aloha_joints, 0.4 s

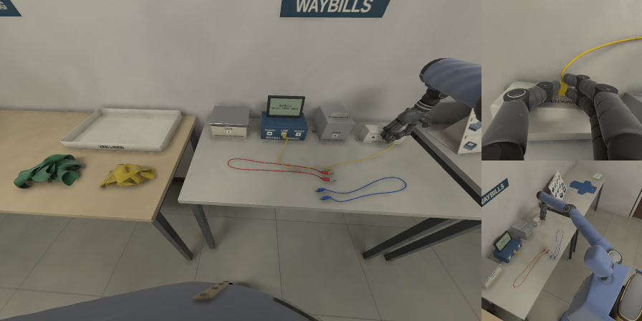R joints 97 28 -139 28 -73 50 -13, 986 -604 58, -2 13 -99, -27 95 13, 5, tips 0 -13 175, 15 12 177, -15 17 178. Torso joints 623. Base. Camera 131 11 638, 66 16 -73, 22 -97 -1
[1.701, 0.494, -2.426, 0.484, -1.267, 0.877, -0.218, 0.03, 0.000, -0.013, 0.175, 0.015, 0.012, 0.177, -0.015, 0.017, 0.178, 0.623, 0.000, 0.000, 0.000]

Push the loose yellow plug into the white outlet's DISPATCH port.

[1.714, 0.526, -2.367, 0.533, -1.268, 0.804, -0.204, 0.00, 0.000, -0.015, 0.174, 0.015, 0.016, 0.176, -0.015, 0.015, 0.176, 0.622, 0.000, 0.000, 0.002]
